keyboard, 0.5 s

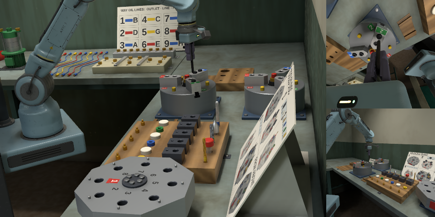R 57 403 1597, 1 100 0, -63 0 -78, 7. Base. Camera 622, -3 35 94, 100 9 0

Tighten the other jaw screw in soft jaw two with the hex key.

> f9 w1 e13 x7
